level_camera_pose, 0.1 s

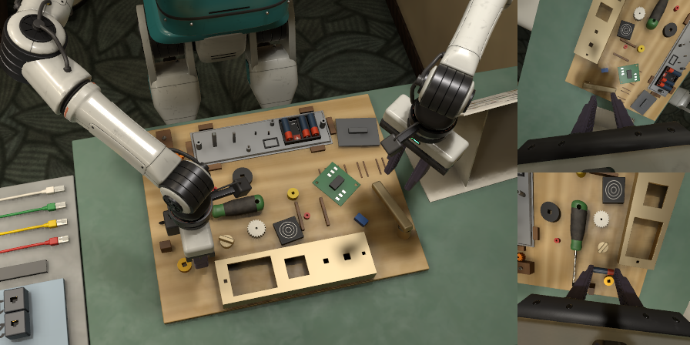R -83 1059 378, 0 100 0, 23 0 -97, 49. L 277 955 481, 0 100 0, -72 0 70, 34. Base. Camera 1904, 2 89 45, 100 -3 0
R479765345500600500523500403049 L569739370500600500428500570034 B500500500

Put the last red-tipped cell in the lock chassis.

R481759347500600500523500403039
